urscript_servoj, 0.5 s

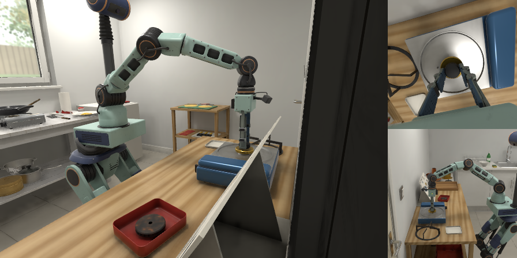R joints 20 53 40 67 -34 71 -156, 655 4 111, 1 -1 -100, -9 -100 1, 41. Torso joints 327. Base. Camera 753 -789 354, -35 91 -24, 93 36 -2
servoj([0.3550, 0.9286, 0.7054, 1.1632, -0.5920, 1.2312, -2.7245])
rq_move(178)
set_torso([0.327])
set_base([0.000, 0.000, 0.0000])

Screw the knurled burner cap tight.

servoj([0.2509, 0.8800, 0.4921, 1.1519, -0.4098, 1.1952, -1.7768])
rq_move(195)
